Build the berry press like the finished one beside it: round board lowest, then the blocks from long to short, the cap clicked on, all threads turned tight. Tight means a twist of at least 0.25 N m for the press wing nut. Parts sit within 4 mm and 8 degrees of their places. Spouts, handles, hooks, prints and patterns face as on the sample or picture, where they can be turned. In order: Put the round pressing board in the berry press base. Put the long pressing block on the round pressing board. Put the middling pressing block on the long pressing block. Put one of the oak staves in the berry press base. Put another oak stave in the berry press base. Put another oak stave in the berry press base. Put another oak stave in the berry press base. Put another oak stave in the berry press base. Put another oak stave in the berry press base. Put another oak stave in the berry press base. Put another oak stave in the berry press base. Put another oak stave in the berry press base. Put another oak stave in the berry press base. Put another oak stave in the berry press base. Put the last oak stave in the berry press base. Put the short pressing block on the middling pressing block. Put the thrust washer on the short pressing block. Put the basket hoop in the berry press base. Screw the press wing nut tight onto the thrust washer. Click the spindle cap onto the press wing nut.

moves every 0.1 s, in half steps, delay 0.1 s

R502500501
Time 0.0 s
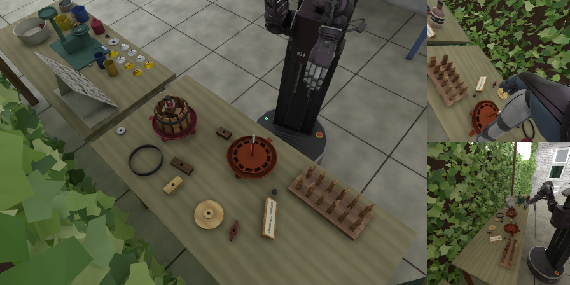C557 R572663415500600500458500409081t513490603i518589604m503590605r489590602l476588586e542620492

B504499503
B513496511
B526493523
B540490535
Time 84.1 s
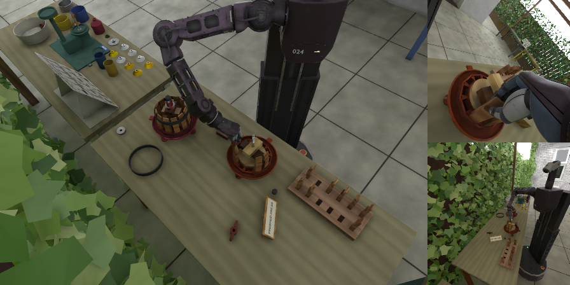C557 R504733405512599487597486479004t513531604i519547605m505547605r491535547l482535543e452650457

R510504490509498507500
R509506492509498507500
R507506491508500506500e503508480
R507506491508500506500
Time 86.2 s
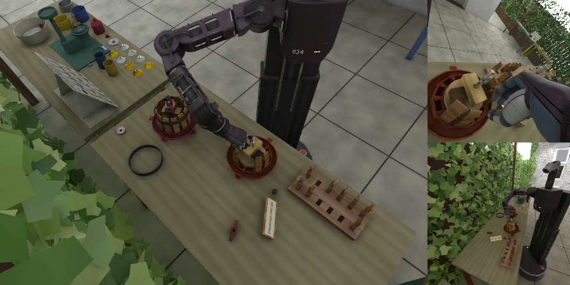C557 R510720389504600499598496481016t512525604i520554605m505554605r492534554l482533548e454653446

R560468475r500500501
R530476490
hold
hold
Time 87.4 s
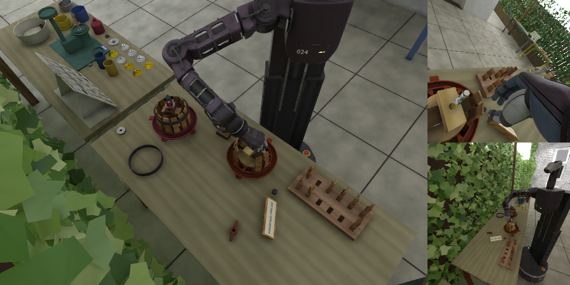C557 R523715385503600499598496479016t512525604i520554605m505554605r492534555l482533550e461657440

B500545470
B500551465
B500556462
B500562458
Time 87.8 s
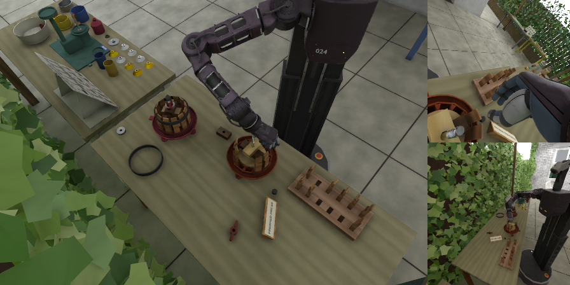C557 R535715388503600499595496470016t512525604i520554605m505554605r492534555l482533550e476657447

B501565456
B501569453
B501573451
B501575450
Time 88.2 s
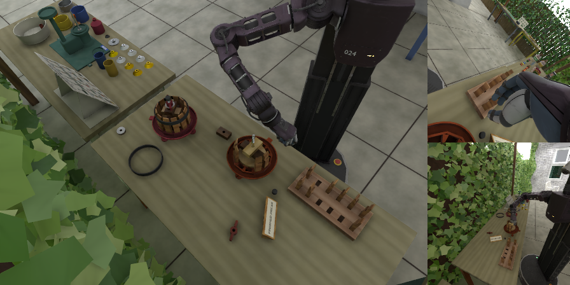C557 R551715390503600498591496458016t512525604i520554605m505554605r492534555l482533550e500656456

B501575450
B501576448
B501575449
B501574450
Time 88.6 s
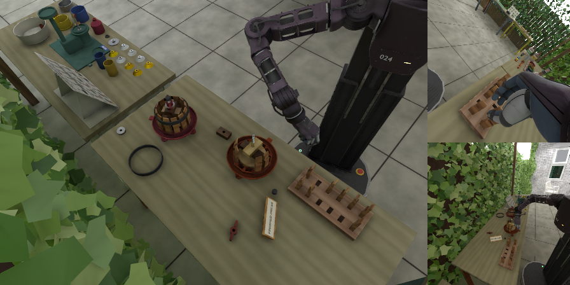C557 R570715390503600498584497446016t512525604i520554605m505554605r492534555l482533550e529656463

B501573451
B501570453
B501564456
B500560459
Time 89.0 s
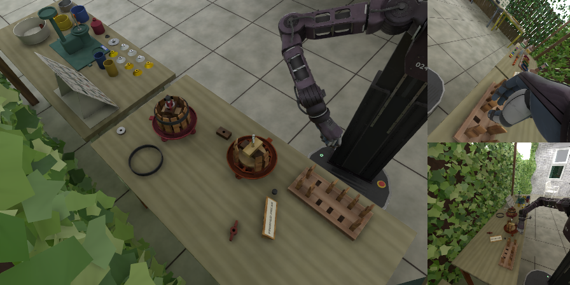C557 R588715387502600497576497435016t512525604i520554605m505554605r492534555l482533550e557656465

B500555462
B500550467
B500544471
B499537476
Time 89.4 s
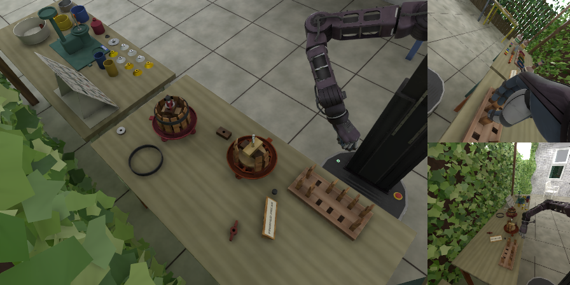C557 R601715384502600497568497427016t512525604i520554605m505554605r492534555l482533550e580656465

B499529480
B500522485
B500514490
B500507495
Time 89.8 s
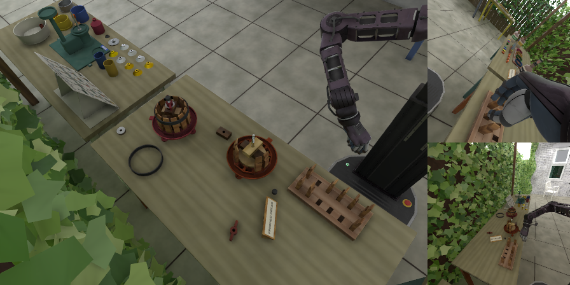C557 R607715381502600497564497423016t512525604i520554605m505554605r492534555l482533550e592656463

hold
hold
hold
hold
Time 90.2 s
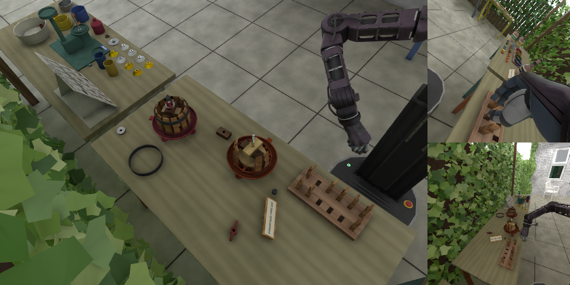C557 R607715382502600497564496423016t512525604i520554605m505554605r492534555l482533550e594656463

hold
R504496475
R504496450500498500500
R502508416502496501500
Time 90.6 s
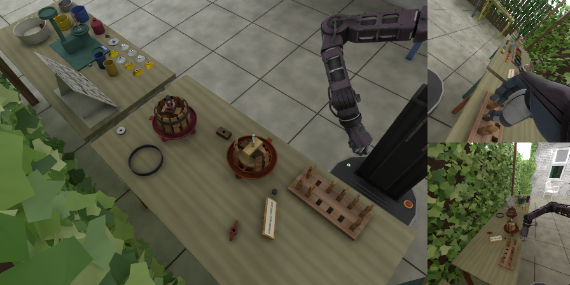C557 R608715379502600497564497423016t512525604i520554605m505554605r492534555l482533550e593657461

R502522393502494501500
R503532381502492501500
R506536378503492502500
R505540380502494504500
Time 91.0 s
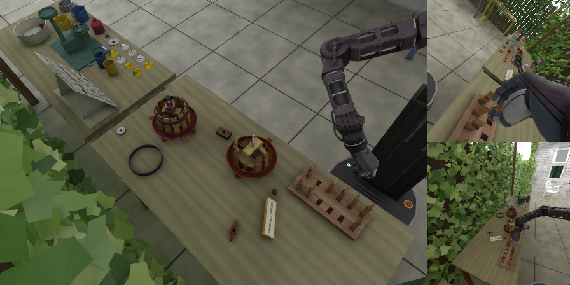C557 R608719357502600499568498426016t512525604i520554605m505554605r492534555l482533550e591665442

R505544382500494503500
R504552390500494503500
R504558400500494503500
R504558430
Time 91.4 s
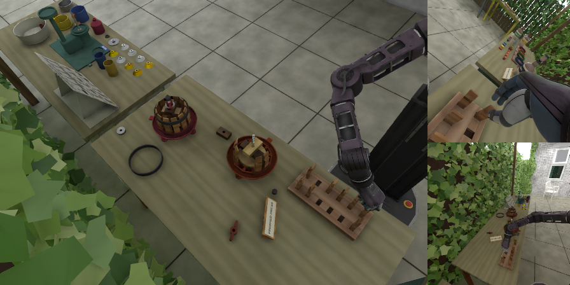C557 R609729334501600501571500430016t512525604i520554605m505554605r492534555l482533550e596672416

R503552460
R501532486
R501512498
hold
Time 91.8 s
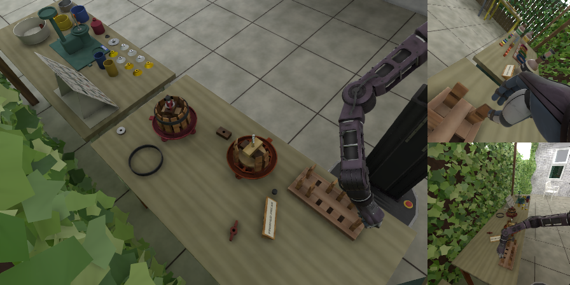C557 R609738327500600501572500430016t512525604i520554605m505554605r492534555l482533550e603676403

hold
hold
R502520497
R504542495499498502500
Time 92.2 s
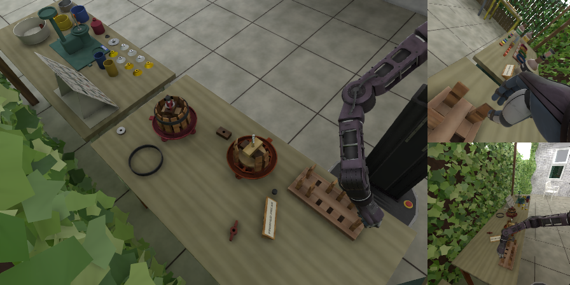C557 R609738327500600500572500430016t512525604i520554605m505554605r492534555l482533550e603676403

R505548496
R504538498
R503520500
R502506501
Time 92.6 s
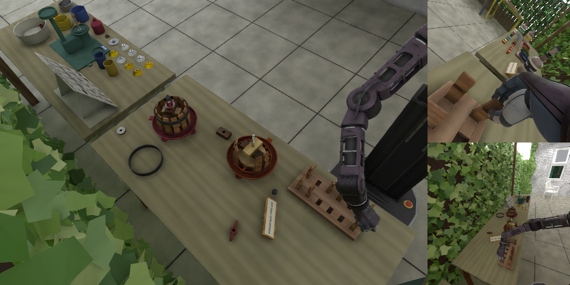C557 R609747326500600500572500431016t512525604i520554605m505554605r492534555l482533550e608680400

Re497494498
hold
hold
hold
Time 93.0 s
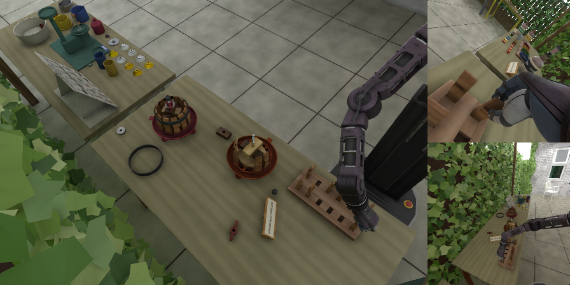C557 R609747326500600500572500431016t512525604i520554605m505554605r492534555l482533550e608679399

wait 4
Rt500504500i500495500m501495500
hold
Rt500504500i500494500m500495500
Rt500504500i500494500m500495500
Rt500504500i500494500m500495500
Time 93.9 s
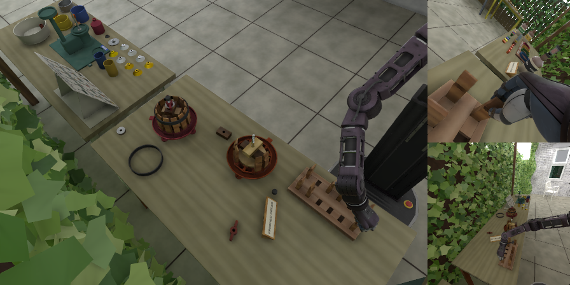C557 R609747326500600500572500431007t512529604i520549606m505549605r492534555l482533550e608679399

Rt500501500i500498500m500499500
Rt501507497i499497498m499498498
Rt502513495i498495497m499496497r500500498l500500498
Rt502516494i498493497m499494497
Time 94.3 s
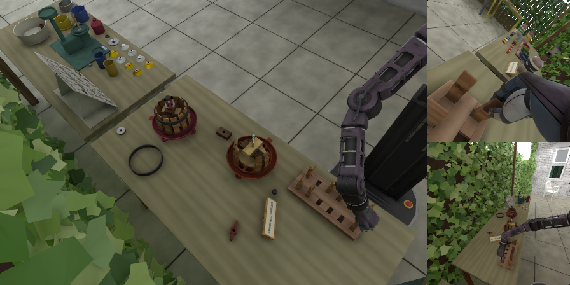C557 R609747326500600500572500431005t512529604i520547606m505547605r492534555l482533550e608679399

Rm500494497r500500497l501500498
R504488501i499492497l501501498
R504470501r500500498
R498444499500502500500r500500498l500500498
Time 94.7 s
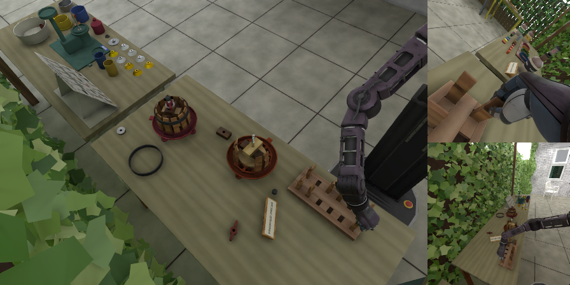C557 R609746326500600500572500431004t513530604i520547606m505547605r492534552l483533547e608679400

R490422497500508500500
R470406500500524497500r500500498l500500498
R444398507499548494500e448450554
R425404525498566493500r500500498l500501498
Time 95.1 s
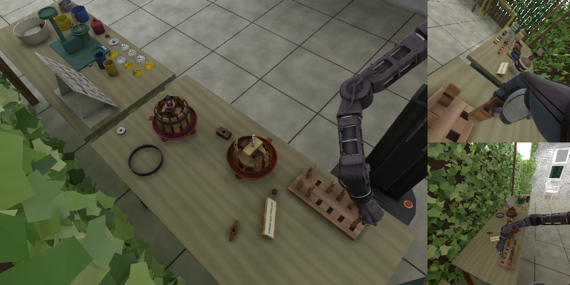C557 R605730326501600500564499423004t513530604i521546605m506547605r492534550l482533545e601673405

R422422548495576494500
R427440568495578494500
R438458581495578494500r500501499l500501499
R447470588495580494500
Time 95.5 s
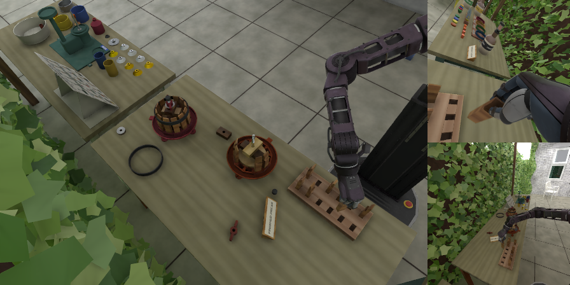C557 R589715336503600495516495401004t513530604i521546605m506547605r492534549l482534543e591664423

R455482591494580495500
R459488592492580497500
R459496595491580498500r500501499
R459502595491580498500
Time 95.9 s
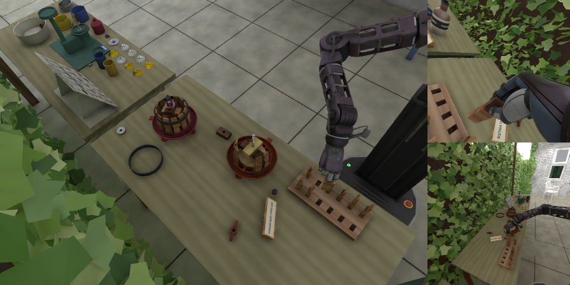C557 R579712355502599489462490408004t513530604i521546605m506547605r492535548l482535543e590661445

R458506594492578501500
R455512591490578503500
R453520587492578504500
R448528584492580504500
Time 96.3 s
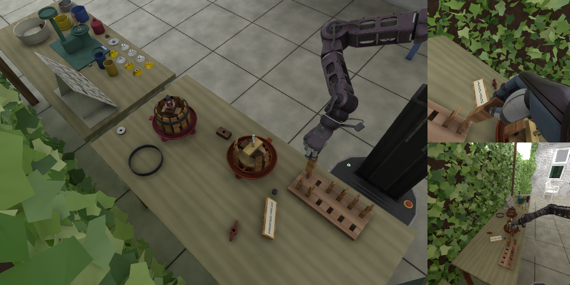C557 R569713374493598483419485443004t513530604i521546605m506547605r492536547l482535543e594662461

R442534579494580505500e510512510
R432540571495580506500
R425544561496576505500
R429544546496566505500
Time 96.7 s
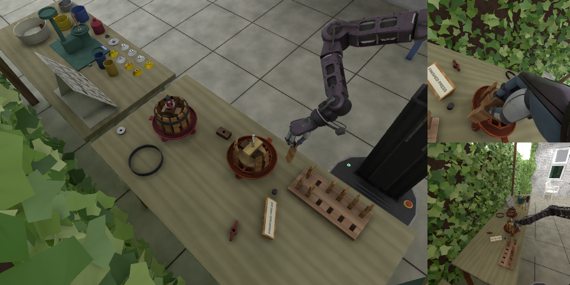C557 R556720390481597485402480494004t513530604i521546605m506547605r492536547l482535543e597665464

R438538531499550504500
R458528515500530503500
R479518504502514501500
R494508501
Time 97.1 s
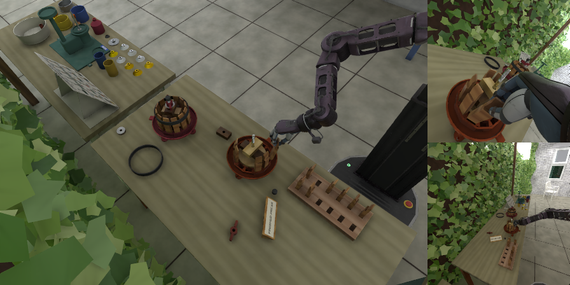C557 R544727396475596491405478524004t513530604i521546605m506547605r492536547l482535543e597671458

hold
hold
hold
R501502498500502500500
R497504500498504499500
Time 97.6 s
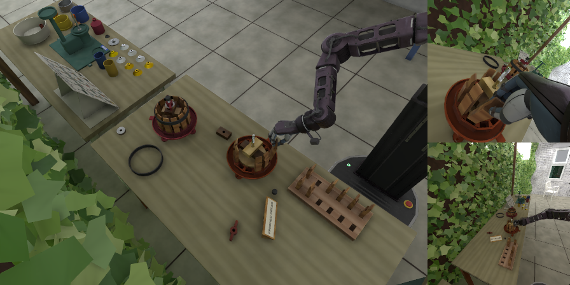C557 R544728396475596491406478524004t513530604i521546605m506547605r492536547l482535543e597672456

R494506501497506498500
R494508501497508498500
R497508500
R500510500
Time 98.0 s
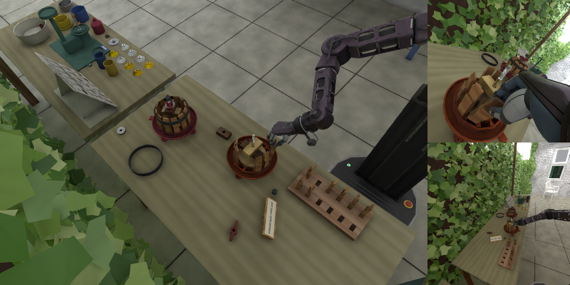C557 R542729396476597491406480529004t513530604i521546605m506547605r492536547l482535543e597673455

R504508501
R508506503
R509504505
R509504505
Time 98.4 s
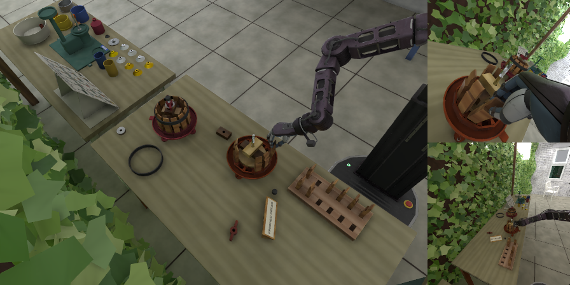C557 R543731397476597491407480529004t513530604i521546605m506547605r492536547l482535543e598674455

R503502502502500497500
R497502498503502492500
R492502494504502488500
R491504493504502488500
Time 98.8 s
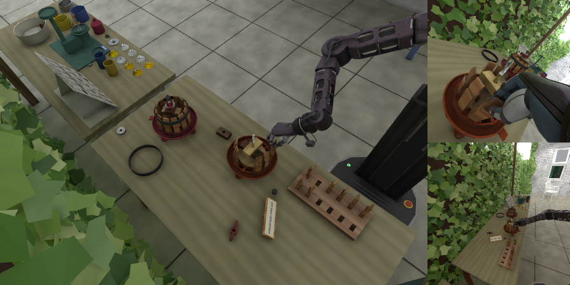C557 R543732397479598492406482530004t513530604i521546605m506547605r492536547l482535543e598674455

R492504494506500489500
R492504494505500491500
R491504495505500491500
R492504494505500491500
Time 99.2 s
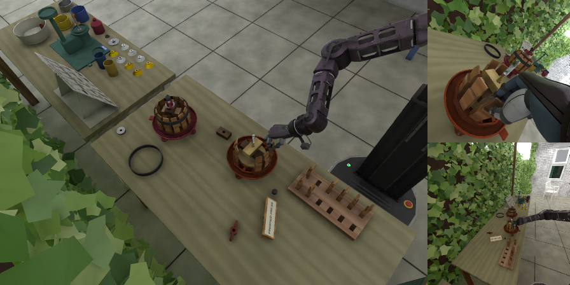C557 R541733396487599496405489529004t513530604i521546605m506547605r492536547l482535543e597674451

R492506494506500489500
R492506494506500489500
R492504494505500491500
R495502496
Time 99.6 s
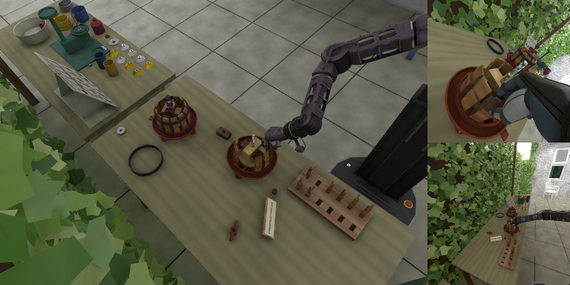C557 R539735395494600500404495529004t513530604i521546605m506547605r492536547l482535543e596674447

R498500499501500498500
hold
hold
Rt502509497i498495498m499496498
R503502500t500502500i500499500m500499500
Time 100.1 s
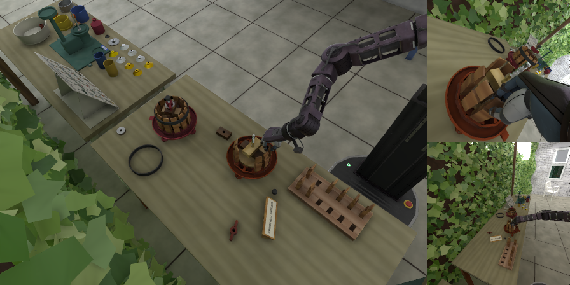C557 R538735395496600501404496529004t513530604i521546605m506547605r492536547l482535543e596674445

Rt500498500i500502500m500502500
R503500500t500496500i500503500m500504500
R503490500t500496500i500505500m500505500e493492499
R503476500e491484505
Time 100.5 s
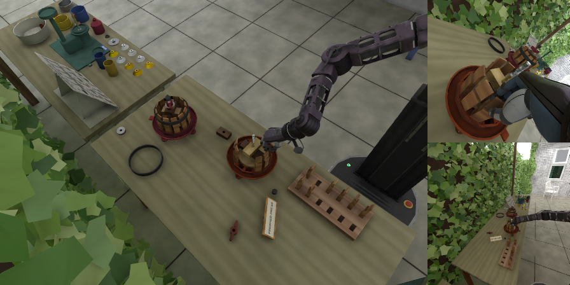C557 R538735395496600501404496529008t512528604i520548606m505549605r492536547l482535543e596674445

R501452496i500504500m500503500r500498502l500499501
R503434487500496500500r500499505l500498505
R511430456500474500500l500499503
R520436425500448500500r500500503l501498503
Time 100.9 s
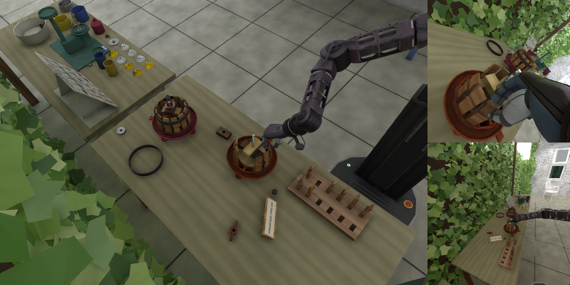C557 R538727394496600501404496528015t512525604i520553606m505553605r492534549l482534544e594670446

R535452409501432498500r500500502l501499503
R548466408501426498500l501500503
R559476411500424497500r500500502
R566482415498424499500l500500501e495490494
